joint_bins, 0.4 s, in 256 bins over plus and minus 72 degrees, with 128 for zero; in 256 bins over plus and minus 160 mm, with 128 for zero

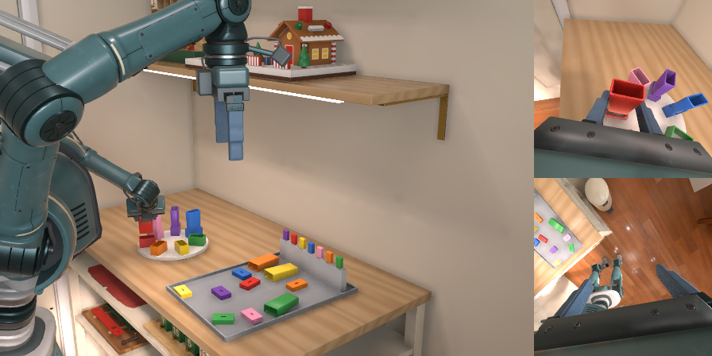R joints -16 144 43 78 -39 110 -153, 388 -283 540, 0 0 -100, 0 -100 0, 110. L joints 78 98 -109 123 -149 95 129, 263 589 116, -3 78 -62, 100 3 -1, 45. Torso joints 470. Base. Camera 245 -1128 737, 23 93 -28, 97 -24 -1

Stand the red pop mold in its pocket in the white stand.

128 128 128 128 128 128 128 255 127 127 127 127 127 127 130 96 128 128 128 128
